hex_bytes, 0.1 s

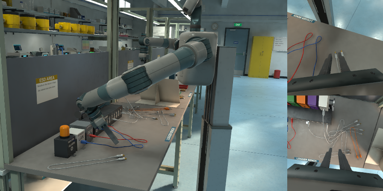R 5 256 2029, 0 100 0, 27 0 96, 27. L -129 506 1255, 55 82 18, 31 0 -95, 27. Base. Camera 1405, 1 21 98, 100 -4 0

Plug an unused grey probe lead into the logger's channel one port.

800800800800800800CA67DE80088380E8027E6CA5800800800
